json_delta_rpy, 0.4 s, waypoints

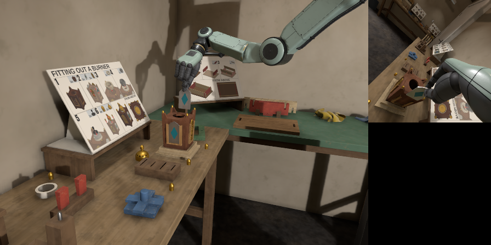R 669 -183 265, 20 13 -97, 26 95 18, 0, tips 20 47 148, 22 64 150, 8 54 76, -14 51 67. Base. Camera 442 909 455, 19 -94 -30, -98 -21 2

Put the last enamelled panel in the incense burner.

{"arm": {"position": {"x": -0.9, "y": -0.9, "z": -8.3}, "rotation": {"roll": -0.5, "pitch": 0.4, "yaw": 1.6}, "thumb": {"thumb_x": 1.2, "thumb_y": 13.6, "thumb_z": -4.6}, "index": {"index_x": 1.9, "index_y": -13.1, "index_z": -5.0}, "middle": {"middle_x": 0.0, "middle_y": -0.9, "middle_z": 0.5}, "ring": {"ring_x": 0.0, "ring_y": -0.8, "ring_z": 0.5}}, "base": {"forward": -0.1, "left": 0.0, "turn_left": 0.0}}
